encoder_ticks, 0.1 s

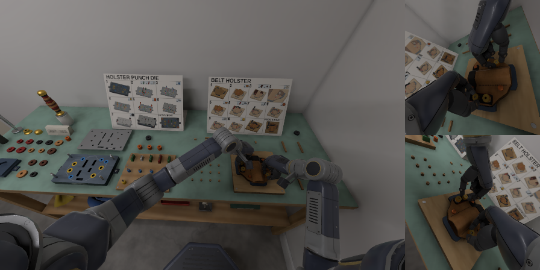R joints 77 14 -61 109 37 -85 -35, 431 -258 45, 0 0 -100, 88 47 0, 2, tips 15 35 123, 16 60 124, 6 43 66, -9 40 59, -21 40 54. L joints -10 44 -48 71 32 -65 0, 489 -156 49, 0 0 -100, -56 83 0, 4, tips 15 -33 124, 16 -60 125, 6 -44 66, -10 -40 59, -21 -40 53. Torso joints 601. Base. Head 3 48. Camera 112 3 640, 67 4 -74, 5 -100 0
2928,2213,1355,3284,2465,1076,1649,2,15,35,123,16,60,124,6,43,66,-9,40,59,-21,40,54,1940,2551,1503,2859,2411,1306,2044,4,15,-33,124,16,-60,125,6,-44,66,-10,-40,59,-21,-40,53,601,0,0,2048,2082,2594

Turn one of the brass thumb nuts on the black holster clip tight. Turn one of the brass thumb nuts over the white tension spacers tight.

2929,2191,1356,3300,2425,1083,1684,0,16,41,121,16,54,122,6,43,63,-9,41,57,-21,41,52,1945,2559,1503,2846,2453,1310,1982,0,16,-43,122,17,-51,123,6,-44,64,-10,-41,57,-21,-40,53,601,0,0,2048,2083,2594
